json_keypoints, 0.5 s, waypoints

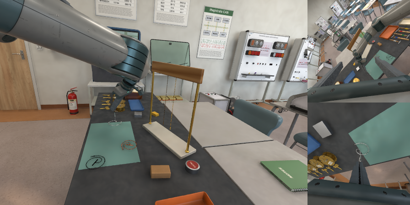R 708 -83 93, -3 53 -85, -99 -13 -4, 3. L 522 -7 528, 45 -67 -59, -88 -21 -43, 128. Camera 124 -671 424, 83 46 -33, 50 -86 7
{"right": {"points": [712.1, -146.6, 195.3, 719.2, -82.0, 93.8, 696.7, -84.9, 93.0]}, "left": {"points": [468.2, 74.1, 598.9, 457.4, -22.0, 496.3, 587.1, 8.7, 560.6]}}

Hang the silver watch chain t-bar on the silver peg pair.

{"right": {"points": [714.4, -181.1, 388.2, 747.1, -120.4, 289.4, 727.1, -118.4, 286.2]}, "left": {"points": [467.9, 74.0, 598.8, 457.3, -22.1, 496.3, 586.9, 8.7, 560.7]}}
